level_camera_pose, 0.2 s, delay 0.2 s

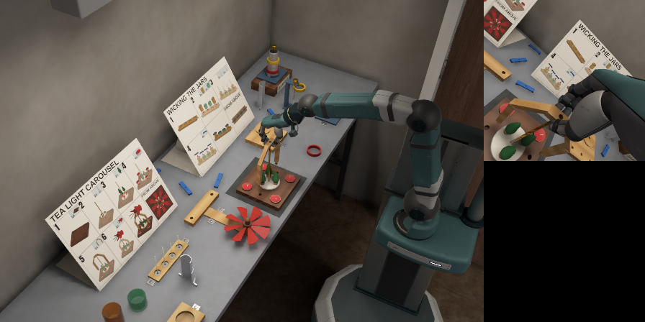R 111 1259 1389, -5 100 1, -86 -5 50, 13, tips 16 31 124, 23 59 125, 6 59 125. Base. Camera 1477, 1 70 72, 100 -1 0
R528815597495600501414495550013t500500500i500500500m500500500 B500500500

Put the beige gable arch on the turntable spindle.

R529817595494600500414495551000t502518494i499490497m500492497
